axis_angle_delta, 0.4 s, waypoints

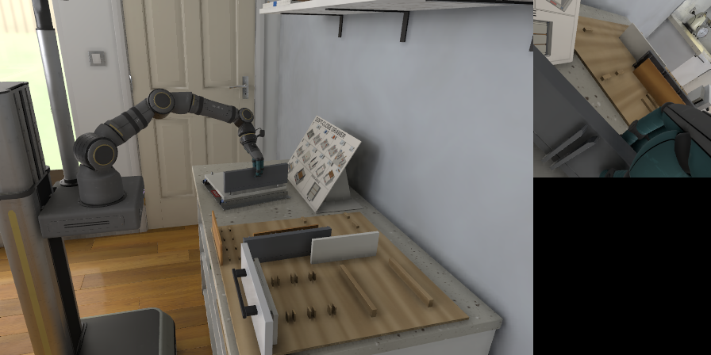R 593 75 114, 0 1 -100, 19 -98 -1, 11, tips 13 27 104, 18 50 105, 4 50 105. Base. Camera 303 -1212 627, 23 90 -37, 97 -24 2

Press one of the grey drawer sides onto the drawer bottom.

position: 0.0 0.2 0.0; rotation: 0.67 -0.14 0.73 0.4; gripper: 0.0; thumb: 0.2 1.7 -0.6; index: -0.1 -1.0 -0.4; middle: 0.0 -0.6 -0.3
base: 0.1 0.1 0.0
